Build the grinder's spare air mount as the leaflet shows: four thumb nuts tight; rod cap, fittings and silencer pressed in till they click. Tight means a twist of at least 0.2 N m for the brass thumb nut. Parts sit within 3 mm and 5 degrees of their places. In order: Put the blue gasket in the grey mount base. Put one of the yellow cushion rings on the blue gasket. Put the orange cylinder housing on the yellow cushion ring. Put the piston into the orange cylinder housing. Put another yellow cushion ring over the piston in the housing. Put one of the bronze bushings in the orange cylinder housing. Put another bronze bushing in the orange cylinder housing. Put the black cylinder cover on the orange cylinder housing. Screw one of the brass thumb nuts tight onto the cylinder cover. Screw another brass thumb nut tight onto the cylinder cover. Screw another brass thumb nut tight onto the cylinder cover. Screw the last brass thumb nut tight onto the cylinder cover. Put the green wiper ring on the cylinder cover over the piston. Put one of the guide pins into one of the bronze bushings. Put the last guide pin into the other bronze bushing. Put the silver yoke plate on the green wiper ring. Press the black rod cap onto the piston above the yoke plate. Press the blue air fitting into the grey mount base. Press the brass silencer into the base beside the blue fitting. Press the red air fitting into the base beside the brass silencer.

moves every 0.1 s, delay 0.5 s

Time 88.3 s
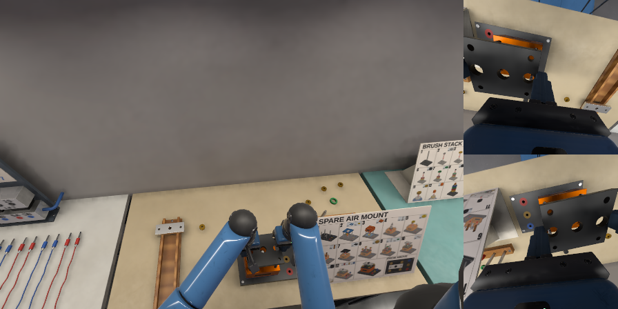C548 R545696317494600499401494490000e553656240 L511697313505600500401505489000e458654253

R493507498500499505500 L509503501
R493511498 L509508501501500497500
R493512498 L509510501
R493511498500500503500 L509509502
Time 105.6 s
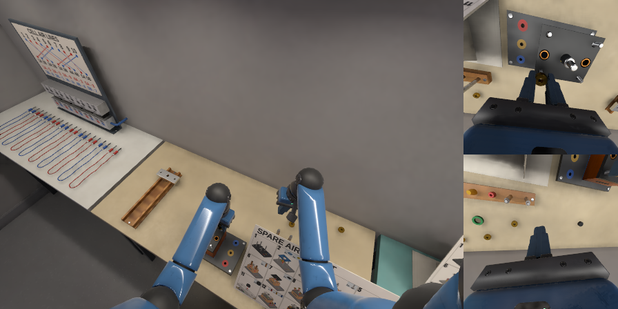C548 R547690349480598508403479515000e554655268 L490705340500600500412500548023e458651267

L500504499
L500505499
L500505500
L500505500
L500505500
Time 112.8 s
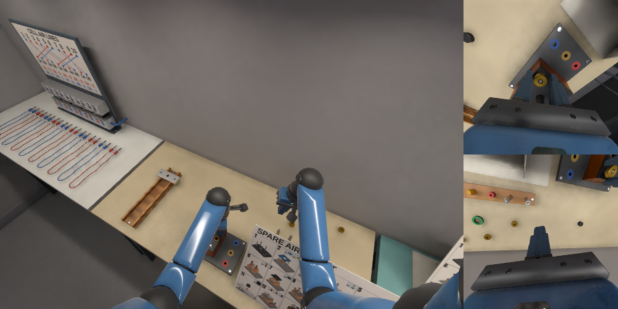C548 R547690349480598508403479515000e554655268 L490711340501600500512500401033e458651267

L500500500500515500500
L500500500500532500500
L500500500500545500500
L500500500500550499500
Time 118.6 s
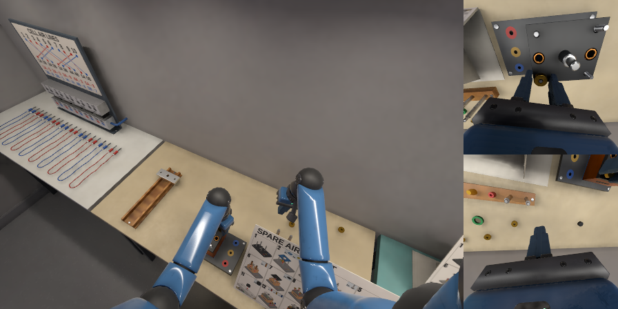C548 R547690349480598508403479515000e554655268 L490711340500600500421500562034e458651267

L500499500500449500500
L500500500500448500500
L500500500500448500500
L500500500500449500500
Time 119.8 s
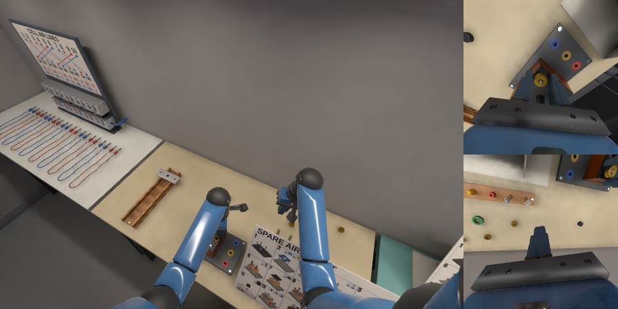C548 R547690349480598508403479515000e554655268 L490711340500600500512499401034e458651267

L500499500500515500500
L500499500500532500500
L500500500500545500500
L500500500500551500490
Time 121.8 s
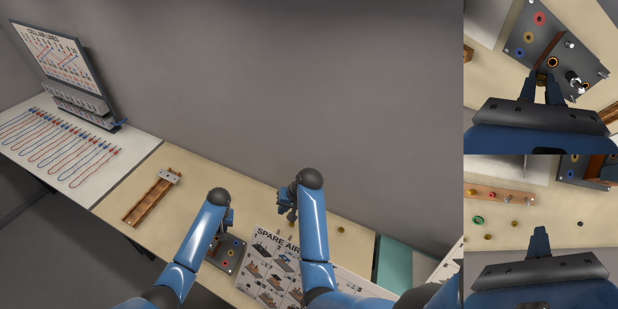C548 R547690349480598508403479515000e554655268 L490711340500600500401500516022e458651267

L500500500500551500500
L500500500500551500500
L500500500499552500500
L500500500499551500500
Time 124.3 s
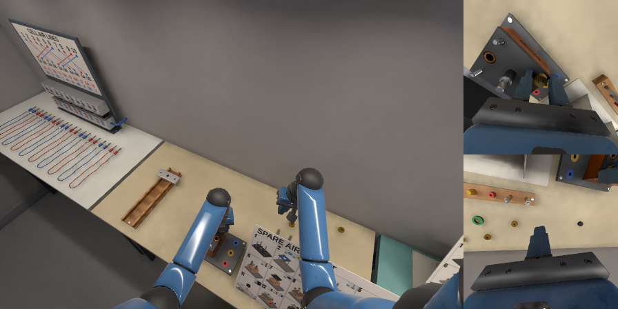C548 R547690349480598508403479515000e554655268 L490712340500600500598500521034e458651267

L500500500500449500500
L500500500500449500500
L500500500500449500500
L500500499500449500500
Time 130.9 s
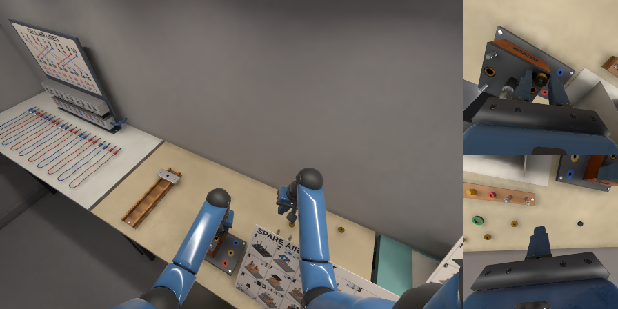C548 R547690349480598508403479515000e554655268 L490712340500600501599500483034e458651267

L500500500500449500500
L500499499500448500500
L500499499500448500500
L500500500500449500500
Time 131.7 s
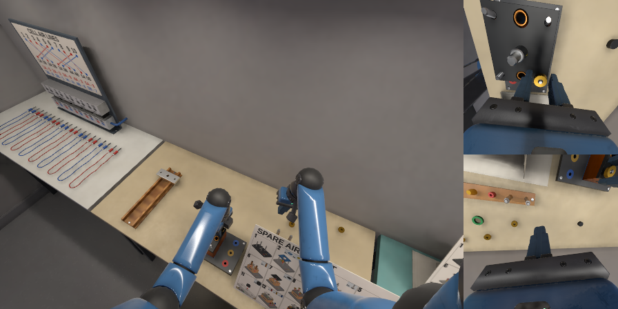C548 R547690349480598508403479515000e554655268 L490712340500600501546500589034e458651267

L500499500500448500500
L500499499500448500500
L500500500500449500500
L500500500500449500500
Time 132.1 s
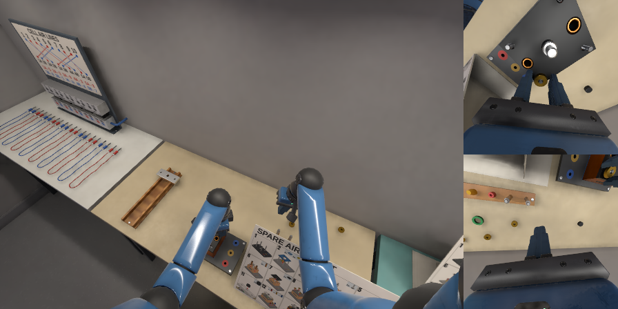C548 R547690349480598508403479515000e554655268 L490712340500600500470500595034e458651267

L500499500500449500500
L500499500500449500500
L500500500500448500500
L500500500500448500500
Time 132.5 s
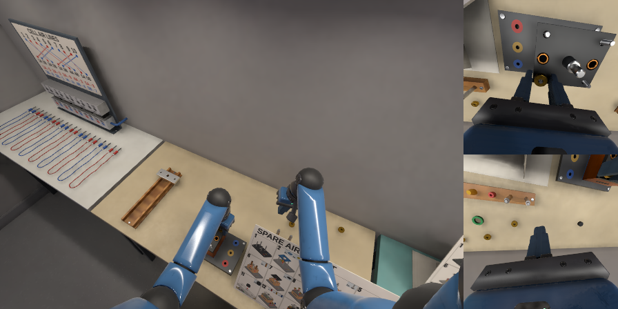C548 R547690349480598508403479515000e554655268 L490712340500600500411500545034e458651267

L500500500500449500500
L500500500500449500500
L500499500501449500500
L500499500501449500500
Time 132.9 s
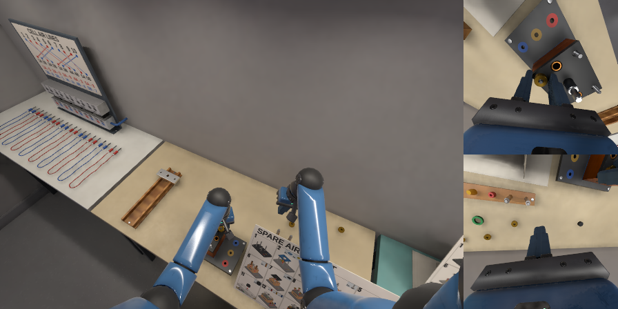C548 R547690349480598508403479515000e554655268 L490712340500600500405500469034e458651267

L500500499500449500500
L500500499500449500500
L500500500500448500500
L500500500500451500483
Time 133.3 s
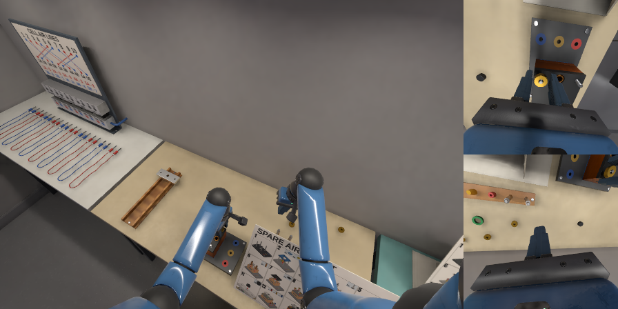C548 R547690349480598508403479515000e554655268 L490712340500600499455499411034e458651268

L500500500500464500500
L500500500500479500500
L500500499500497500500
L500500500500515500500
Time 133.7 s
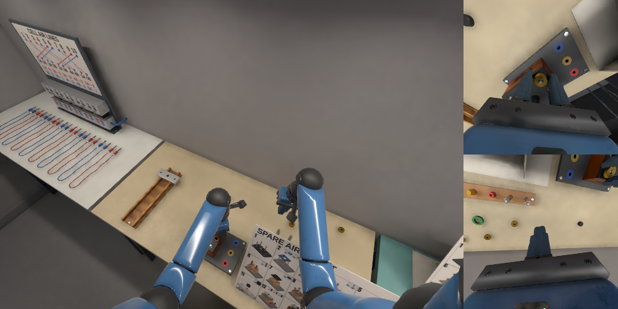C548 R547690349480598508403479515000e554655268 L490712340500600500531500405034e458651267

L500500500500532500500
L500500500500545500491
L500500500500550500500
L500500500500551500500
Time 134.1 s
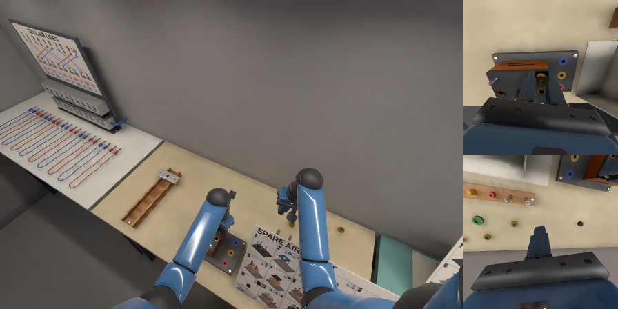C548 R547690349480598508403479515000e554655268 L490712340500600500577500436024e458651267

L500500500500551500500
L500500500500551500500
L500500500500551500500
L500500500500551500500
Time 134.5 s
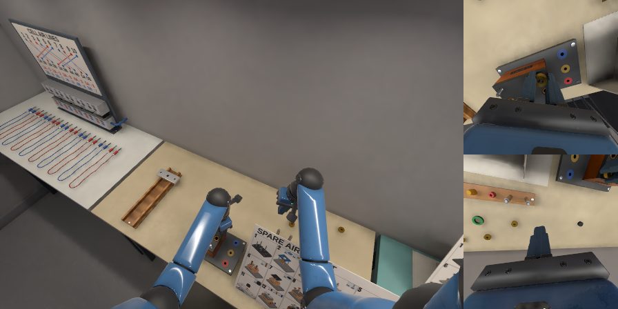C548 R547690349480598508403479515000e554655268 L490712340500600500542500409022e458651267

L500500500500551500500
L500500500500551500500
L500500500500551500500
L500500500499551500500
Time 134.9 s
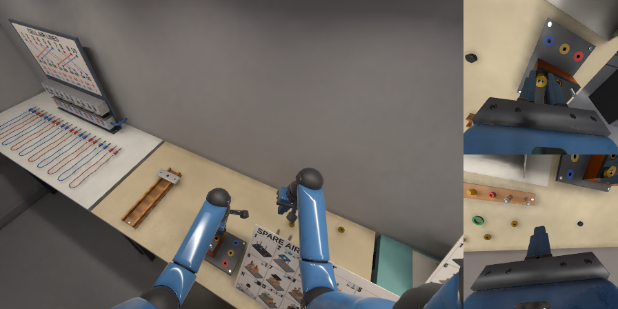C548 R547690349480598508403479515000e554655268 L490712340500600500466500406022e458651267

L500500500499551500500
L500500500500550500500
L500500500500551500500
L500500500500551500500
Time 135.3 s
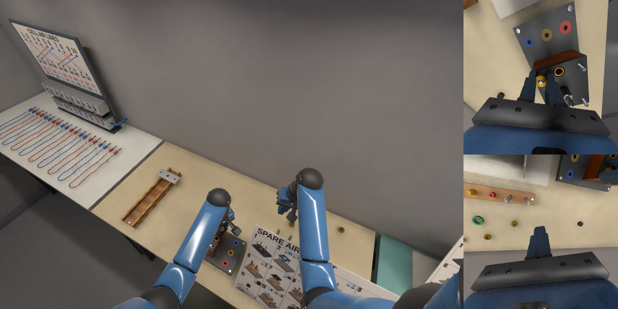C548 R547690349480598508403479515000e554655268 L490712340500600500410500457022e458651267

L500500500500551500500
L500500500500551500500
L500500500500551500500
L500500500500551500500
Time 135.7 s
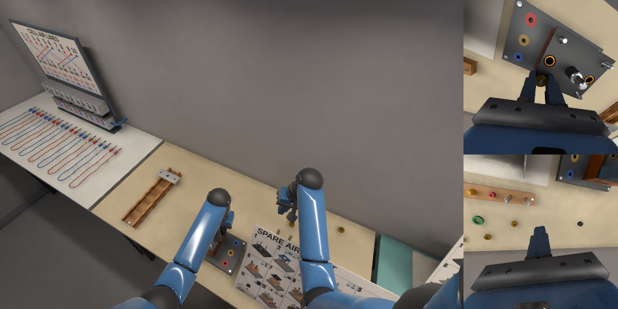C548 R547690349480598508403479515000e554655268 L490712340500600500405500533022e458651267

L500500500500551500500
L500500500500551500500
L500500500499551500500
L500500500500548500514
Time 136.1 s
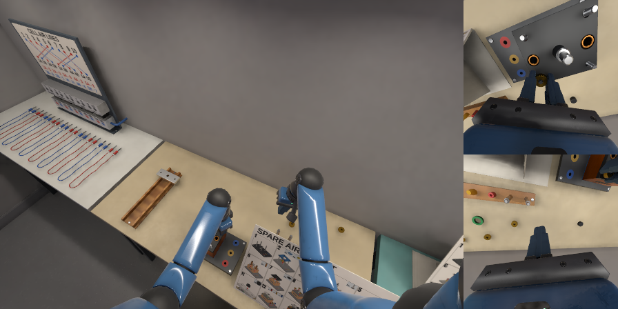C548 R547690349480598508403479515000e554655268 L490712340500600500456500590022e458651267

L500500500500536500512
L500500500499523500500
L500500500500511500500
hold
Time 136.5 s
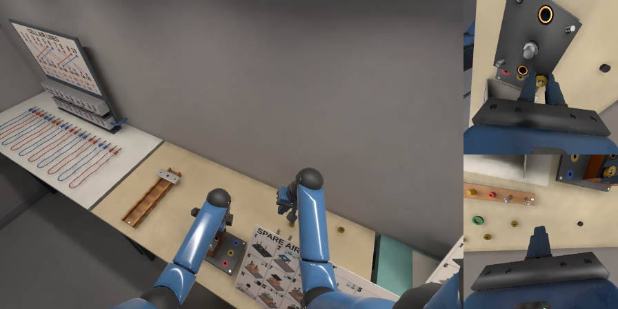C548 R547690349480598508403479515000e554655268 L490712340500600501532500595022e458651267

hold
hold
hold
L500499499500492500500
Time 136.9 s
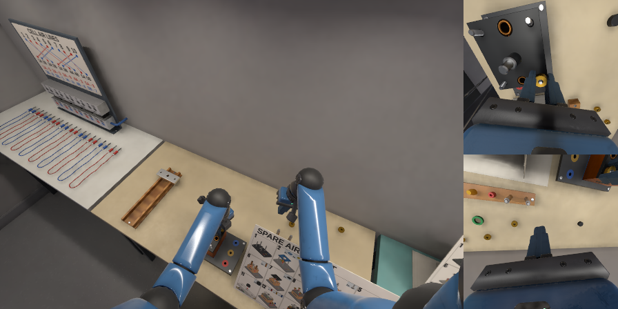C548 R547690349480598508403479515000e554655268 L490712340500600500578500563028e458651267

L500499500500481500500
L500500500500467500500
L500500500500456500500
L500500499500452500500
L500500500500450500500
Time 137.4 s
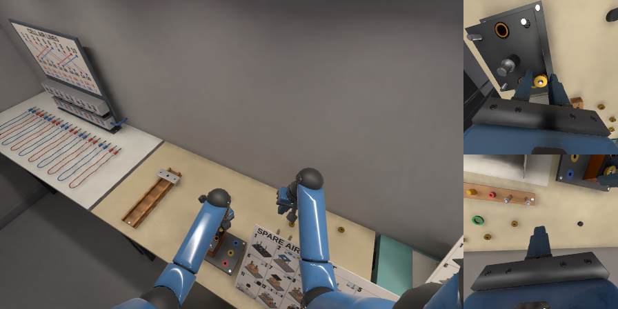C548 R547690349480598508403479515000e554655268 L490712340500600501578500562034e458651267

L500500500500450500500
L500499500500450500500
L500499499500450500500
L500500500500450500500
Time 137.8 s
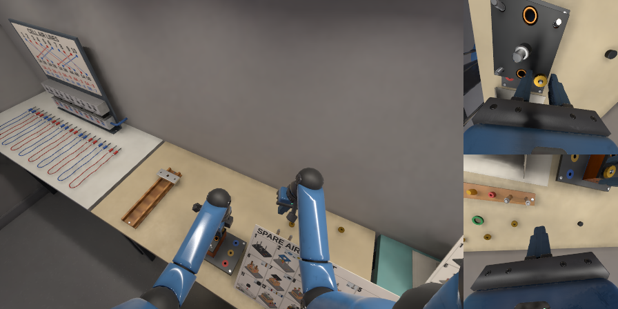C548 R547690349480598508403479515000e554655268 L490712340500600501534500594034e458651267

L500500500500450500500
L500500500500450500500
L500500500500450500500
L500499500500450500500
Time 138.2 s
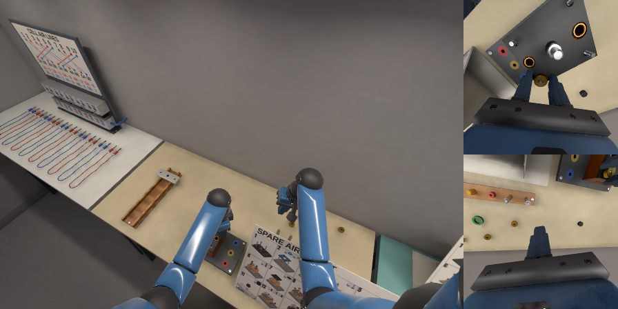C548 R547690349480598508403479515000e554655268 L490712340500600500459500591034e458651267

L500500500500450500500
L500500500500450500500
L500500500500450500500
L500499500500450500500
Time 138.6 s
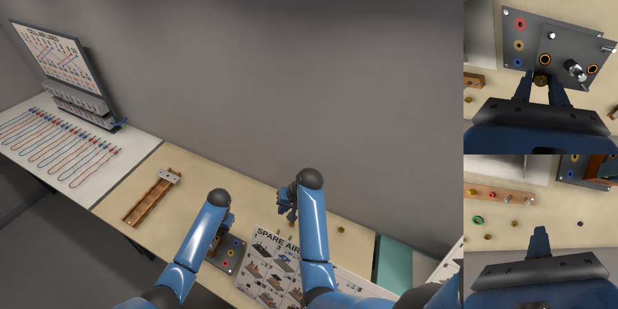C548 R547690349480598508403479515000e554655268 L490712340500600500407500537034e458651267

L500499500500450500500
L500500500500452500483
L500500500500464500500
L500500500501480500500
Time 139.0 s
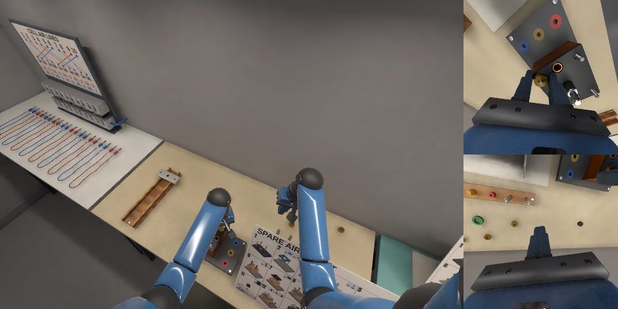C548 R547690349480598508403479515000e554655268 L490712340500600500407500462034e458651267

L500500499501498500500
L500500499500512500500
L500499500500515500500
L500499500500514500500
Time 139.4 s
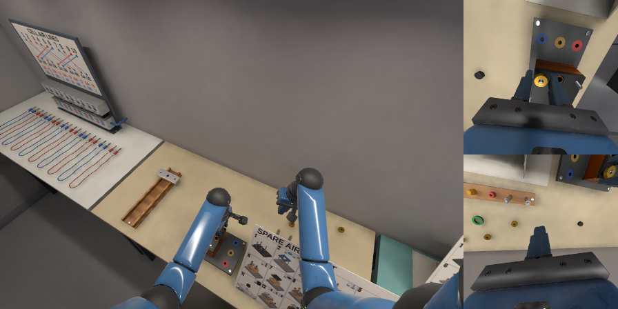C548 R547690349480598508403479515000e554655268 L490712340500600499456499410034e458651267

L500499500500515500500
L500499500500515500490
L500499500500509500500
hold
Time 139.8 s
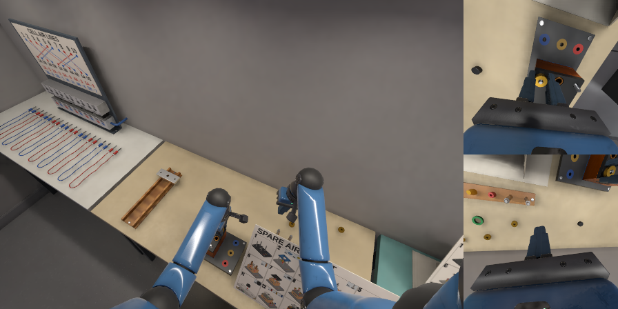C548 R547690349480598508403479515000e554655268 L490712340500600500455500411024e458651267

hold
L500499500500523500500
L500499500500545500500
L500499500500551500500
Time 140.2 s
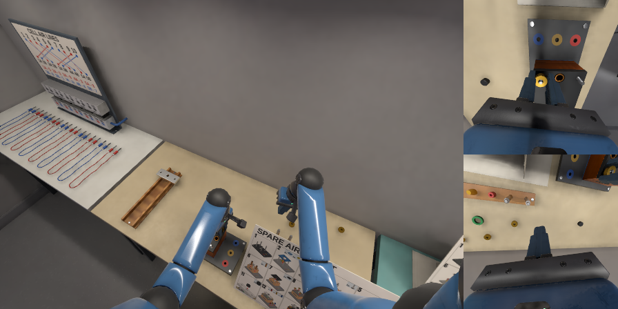C548 R547690349480598508403479515000e554655268 L490712340500600500438500422023e458651267

L500499500500552500500
L500499500500553500500
L500499500499550500500
L500500500500538500500
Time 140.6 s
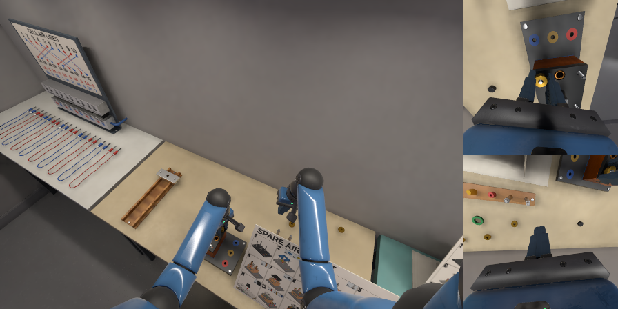C548 R547690349480598508403479515000e554655268 L490712340500600500420500440023e458651267

L500500499500525500500
L500500499500519500500
L500500500500517500500
L500500500500518500500
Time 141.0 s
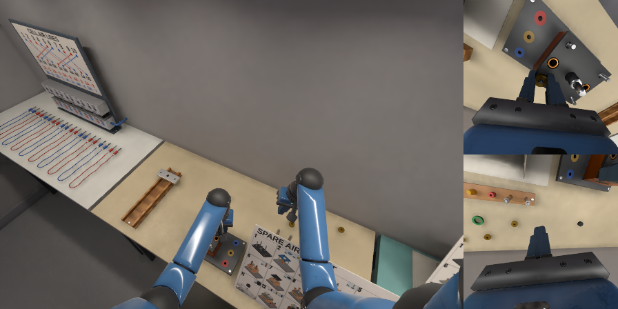C548 R547690349480598508403479515000e554655268 L490712340500600500401500513024e458651267

L500500500500498500500
hold
hold
hold
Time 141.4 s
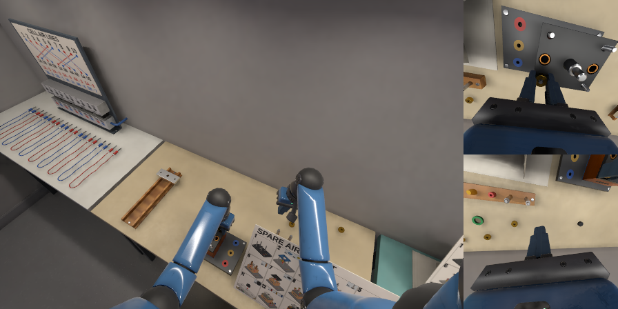C548 R547690349480598508403479515000e554655268 L490712340500600500413500549022e458651267

hold
L500500500500518500500
L500500500500535500500
L500500500500528500500
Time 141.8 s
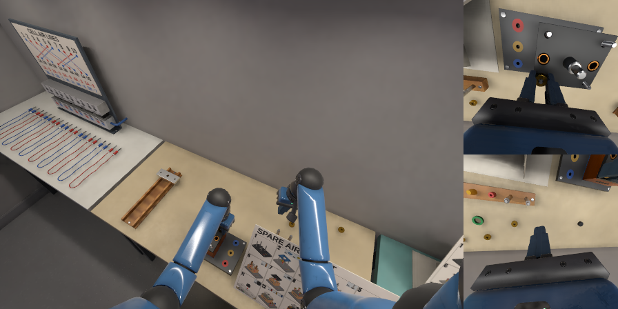C548 R547690349480598508403479515000e554655268 L490712341500600500414500551022e458651267

hold
hold
hold
L499500500500502500515
L499500500500502500511
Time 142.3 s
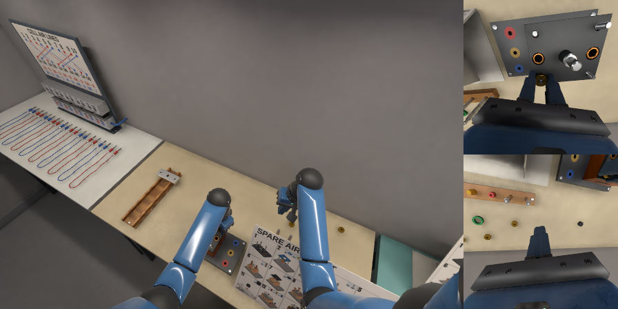C548 R547690349480598508403479515000e554655268 L490712341500600500433500574023e458651267

L500500500500501500500
hold
hold
hold
hold
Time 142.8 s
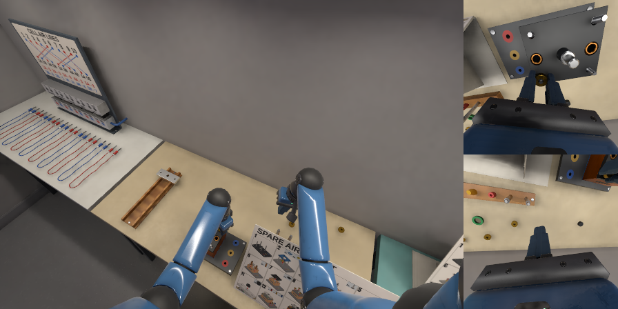C548 R547690349480598508403479515000e554655268 L490712341500600500436500577023e458651267

hold
R502498505499501497540 L500490499
R504496512497503494540 L499478499
R506492520494504492540 L494468498501498500500
R508492526491504491540 L487464494501495500500
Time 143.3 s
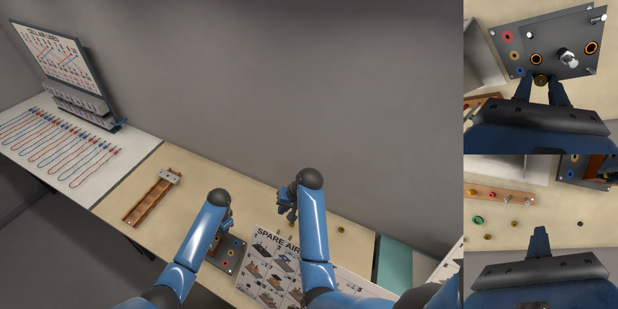C548 R547690349480598508403479515000e554655268 L490712341500600500437500577034e458651267

R512505524488506493532 L474468488501490500500
R517522517486507497500 L463475482503486500500
R520536507486508501500 L456485478503484500500
R521542499488509503500 L454493476503483499500
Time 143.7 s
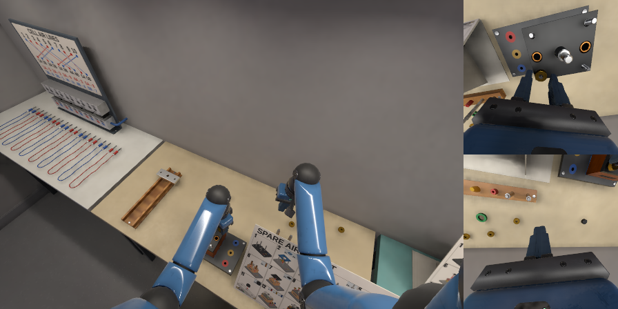C548 R548689353487599505403486519006e553654271 L490706340500600500437500577034e458651267

R521545492490509503500 L454498475503482499500
R521546488493509502500 L454501475504482499500
R519546486496508501500 L453503476504482499500
R515543486498507500500 L453505476503482499500
